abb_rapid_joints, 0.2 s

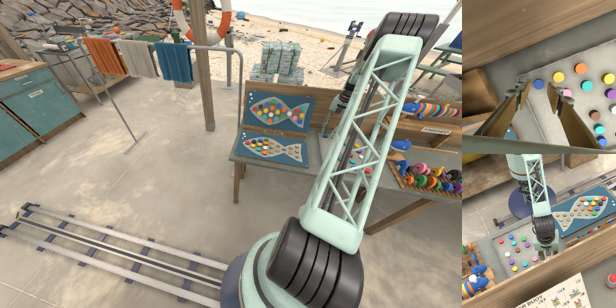R joints 60 60 69 0 51 11, 518 -845 58, 0 1 -100, -95 -32 0, 46. Torso joints 163. Base. Camera 51 173 772, 60 -32 -73, -46 -89 0
MoveAbsJ [60.1,60.0,69.0,0.3,51.4,11.2], vmax, fine, tool0;
g_MoveTo 46.0;
Set_torso [163.0];
Set_base [0.0,0.0,0.0];

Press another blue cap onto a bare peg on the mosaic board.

MoveAbsJ [60.0,59.8,69.5,0.2,50.8,11.3], vmax, fine, tool0;
Set_base [-0.1,0.0,0.0];
